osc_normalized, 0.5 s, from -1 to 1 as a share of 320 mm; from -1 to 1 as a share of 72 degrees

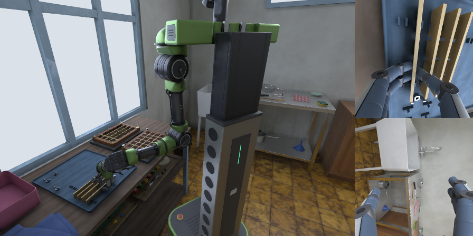R 432 -609 306, 65 -71 -28, 19 -21 96, 126, tips 0 -75 146, 12 74 147, -12 74 147. L 154 589 31, 23 16 -96, 80 54 28, 3, tips 0 10 145, 12 -9 147, -12 -9 146. Base. Camera -654 619 721, 79 -46 -40, -51 -86 -1

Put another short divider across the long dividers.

[0.000, 0.000, 0.000, 0.000, 0.000, 0.000, -1.00, 0.000, 0.000, 0.000, 0.000, 0.000, 0.000, 0.000, 0.000, 0.000, -0.001, 0.002, 0.025, 0.000, 0.000, 0.000, 1.00, 0.000, -0.006, -0.004, 0.000, 0.008, -0.002, 0.000, 0.008, -0.002, 0.000, 0.000, 0.000]
